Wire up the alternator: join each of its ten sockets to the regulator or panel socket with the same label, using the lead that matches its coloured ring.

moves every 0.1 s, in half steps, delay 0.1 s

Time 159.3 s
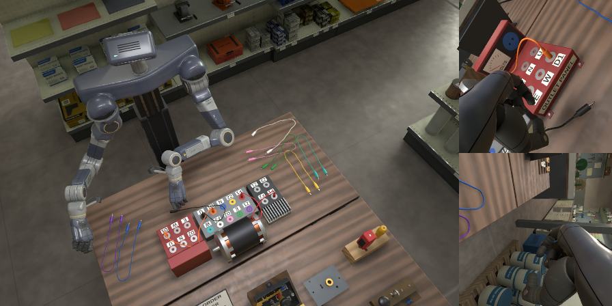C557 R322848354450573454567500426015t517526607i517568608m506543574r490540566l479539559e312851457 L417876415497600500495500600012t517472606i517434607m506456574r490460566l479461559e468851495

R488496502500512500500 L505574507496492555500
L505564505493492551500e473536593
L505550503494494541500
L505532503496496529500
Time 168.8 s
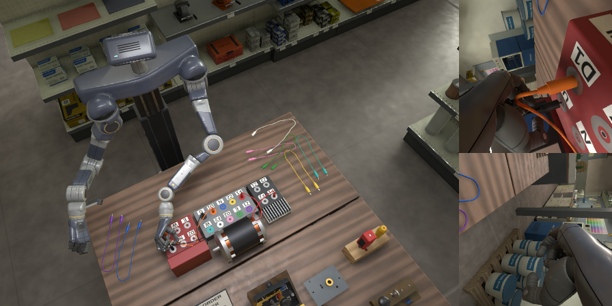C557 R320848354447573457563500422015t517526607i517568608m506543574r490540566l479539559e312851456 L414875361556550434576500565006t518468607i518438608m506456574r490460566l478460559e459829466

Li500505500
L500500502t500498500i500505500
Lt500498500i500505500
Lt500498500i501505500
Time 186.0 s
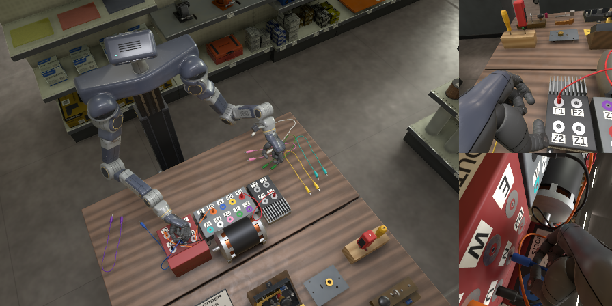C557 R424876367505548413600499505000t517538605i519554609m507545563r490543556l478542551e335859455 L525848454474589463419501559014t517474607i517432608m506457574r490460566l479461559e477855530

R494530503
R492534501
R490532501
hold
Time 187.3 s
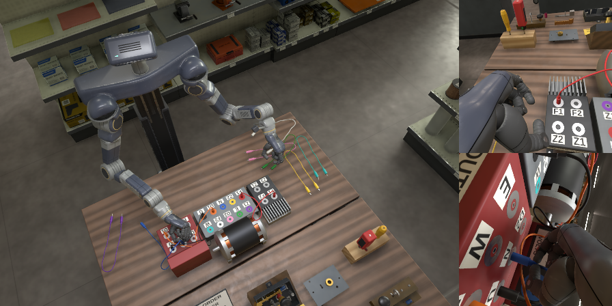C557 R424876367505550413600500505003t518534606i519560607m507544569r490540563l479539555e335859455 L525848453474589463419500559014t517474607i517432608m506457574r490460566l479461559e477855530

R498490500t499496499i499504500m500500504
R497478508l500500501
R497464519500498500500i500499500
R492444529504490501500
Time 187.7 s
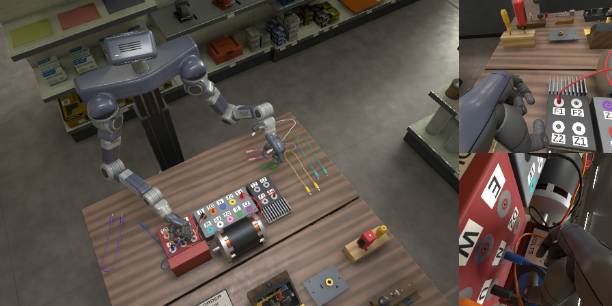C557 R424871369505550413600500506013t517528606i517567607m507544574r490540566l479539559e335859455 L525848453474589463419500559014t517474607i517432608m506457574r490460566l479461559e477855530

R485426534512480500500e455470452
R467420539523470503500
R445424540531464508500
R425440539540464513500
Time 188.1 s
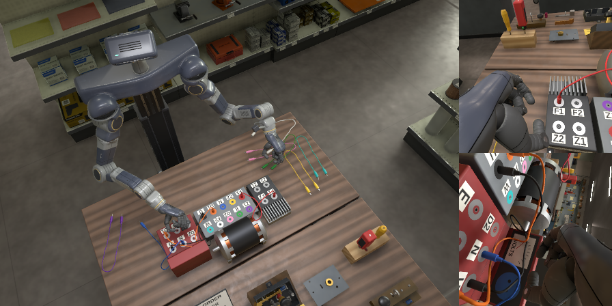C557 R420857376518560422598500522013t517528606i517566607m507544574r490540566l479539559e321849442 L525848454474589463419500559014t517474607i517432608m506457574r490460566l479461559e477855530

R408456533545470516500
R397472527547476520500
R394490521549478521500
R397512514550482523500
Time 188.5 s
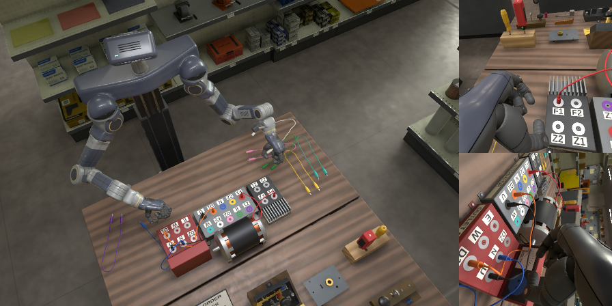C557 R400850384523583450591501543013t517528606i517566607m507544574r490540566l479539559e308835435 L525848453474589463419500559014t517474607i517432608m506457574r490460566l479461559e477855530

R405534511550486525500
R422560507551488529500
R444582504551490529500
R468598500549492532500e534484455
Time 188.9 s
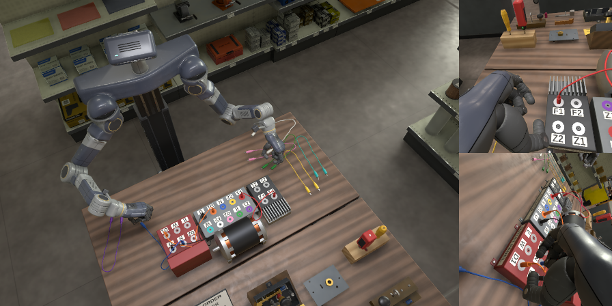C557 R381860388509599486585500552013t517528606i517566607m507544574r490540566l479539559e307830430 L525848453474589463419500559014t517474607i517432608m506457574r490460566l479461559e477855530

R486606498547494532500e555486446
R495598495543496532500e571488444
R499586496541496531500e587490443
R499570496536498525500
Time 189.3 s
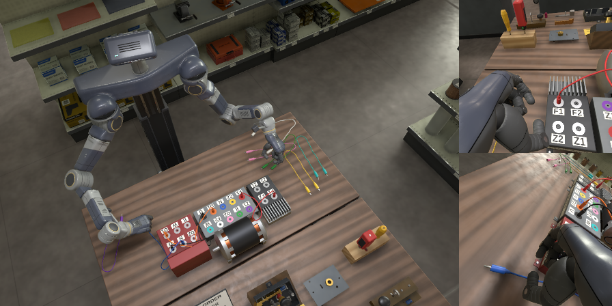C557 R377882388486597521583500556013t517528606i517566607m507544574r490540566l479539559e321827418 L525848453474589463419500559014t517474607i517432608m506457574r490460566l479461559e477855530

R500554498527498520500
R498532500516500512500
hold
hold
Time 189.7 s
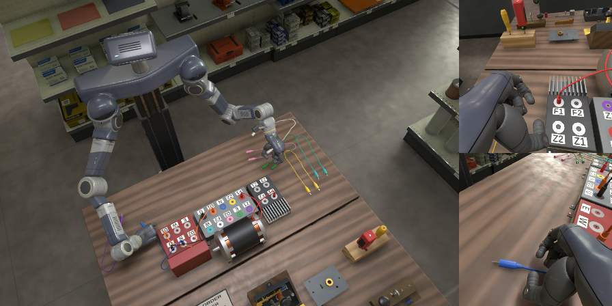C557 R377892388474589538582499557013t517528606i517566607m507544574r490540566l479539559e333827414 L525848453474589463419500559014t517474607i517432608m506457574r490460566l479461559e477855530

R498500502498500500500
R498500502t500501500i500499500
R485502522500492500500t500502500i500498500
R466506549500482500500t500501500i500499500
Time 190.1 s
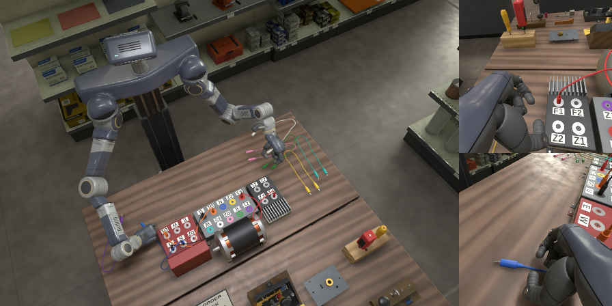C557 R377892389474589537582500558012t517528606i517566607m507544574r490540566l479539559e331828414 L525848453474589463419500559014t517474607i517432608m506457574r490460566l479461559e477855530

R468514547500484500500t500503499i500497499m500500499
R483524523t501500500i500500501m499500500
R495530505
R500530500t500500501i500499501e516500496
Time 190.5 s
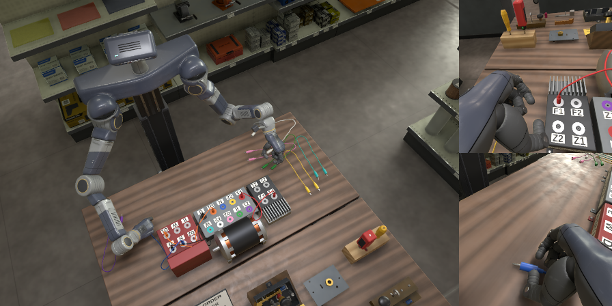C557 R371897396471589535576500564010t518529606i518564608m506544574r490540566l479539559e328831418 L525848454474589463419500559014t517474607i517432608m506457574r490460566l479461559e477855530

R502522500t500504501i501495500
R500510502t500505500i501494499
Ri501494500
Ri500495500
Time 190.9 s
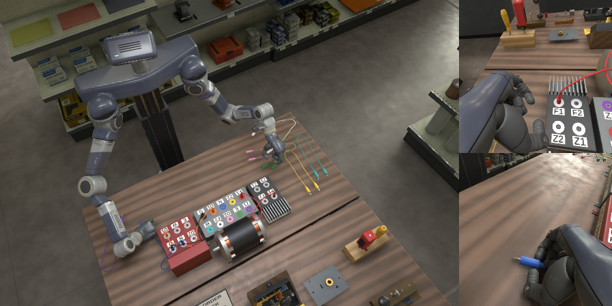C557 R372900396471589535577500564004t518533606i519559608m506544574r490540566l479539559e329831417 L525848453474589463419500559014t517474607i517432608m506457574r490460566l479461559e477855530

R498502502t499498500i499499500
Rt500503498i501496497m501500498r500500499l500500499
Rt501508496i502492495m501500497r500500497l501500497
Rt501511494i502490494m500500497
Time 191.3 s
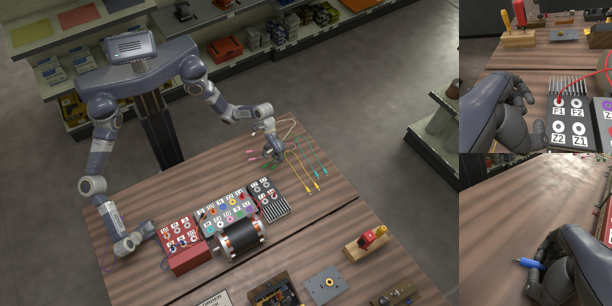C557 R372900396471589535577500564003t518533606i519558607m506544573r490540565l479539559e329831417 L525848454474589463419500559014t517474607i517432608m506457574r490460566l479461559e477855530

Rm500500497r500500497l501501497
R501488504t500511495i501489495m500500497r500500497l501500498
R505470503m500500497l500500498
R508446501498504498500t501509496i502491496m500500497r500500497l500500498
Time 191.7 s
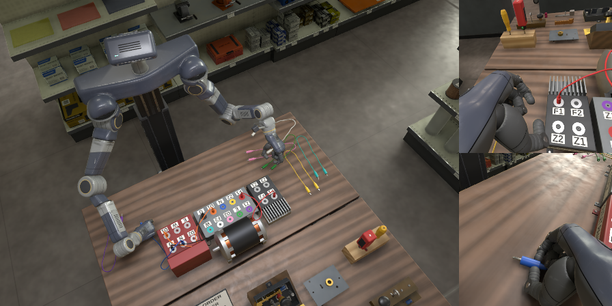C557 R372897396471589535576500564001t518534606i519557607m506544569r490540561l479539555e328831418 L525848453474589463419500559014t517474607i517432608m506457574r490460566l479461559e477855530

R508426503497510496500t500505498i501495498m500500497l500500498
R512406502495518495500t500504498m500500497r500501497l500501498e454482506
R515388504491524493500m500500497l500501498e447478509
R517378506489526491500t501505497m500500497r500501498e449480513
